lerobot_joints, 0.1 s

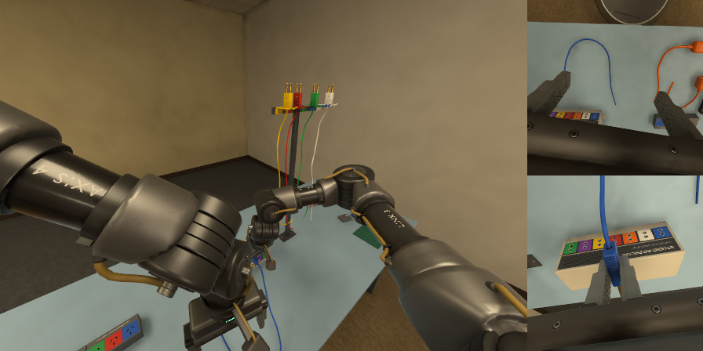R joints 92 32 -104 108 -68 -20 149, 563 -198 195, 34 7 -94, -25 97 -2, 13. L joints 135 -14 -110 120 -41 23 -134, 312 -56 330, 0 0 -100, 0 100 0, 110. Torso joints 787. Base. Head -25 26. Camera 134 -39 755, 81 -39 -44, -43 -90 0
{"right_j1.pos": 92.2, "right_j2.pos": 32.4, "right_j3.pos": -103.5, "right_j4.pos": 108.2, "right_j5.pos": -68.3, "right_j6.pos": -20.3, "right_j7.pos": 149.0, "right_grip.pos": 12, "left_j1.pos": 134.6, "left_j2.pos": -13.8, "left_j3.pos": -110.3, "left_j4.pos": 120.1, "left_j5.pos": -41.4, "left_j6.pos": 22.9, "left_j7.pos": -134.0, "left_grip.pos": 100, "t1.pos": 787.3, "forward.pos": 0.0, "left.pos": 0.0, "turn_left.pos": 0.0, "pan.pos": -25.4, "tilt.pos": 26.0}

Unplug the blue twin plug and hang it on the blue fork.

{"right_j1.pos": 97.7, "right_j2.pos": 38.4, "right_j3.pos": -103.0, "right_j4.pos": 112.5, "right_j5.pos": -68.5, "right_j6.pos": -19.1, "right_j7.pos": 146.3, "right_grip.pos": 0, "left_j1.pos": 134.7, "left_j2.pos": -13.8, "left_j3.pos": -110.2, "left_j4.pos": 120.2, "left_j5.pos": -41.4, "left_j6.pos": 22.9, "left_j7.pos": -133.9, "left_grip.pos": 100, "t1.pos": 786.9, "forward.pos": -0.1, "left.pos": 0.0, "turn_left.pos": 0.0, "pan.pos": -25.4, "tilt.pos": 26.1}
